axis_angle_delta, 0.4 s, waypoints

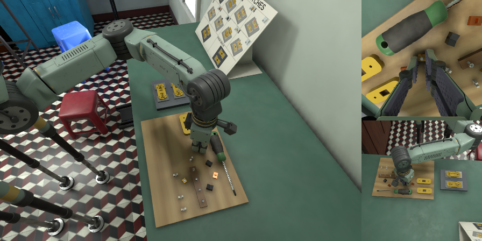R 733 -87 32, 0 0 -100, -39 -92 0, 11. Camera 650 -358 552, 5 58 -81, 99 -11 -2

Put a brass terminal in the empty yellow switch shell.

position: 0.0 0.1 3.4; rotation: -0.07 -0.12 0.99 0.2; gripper: 0.8
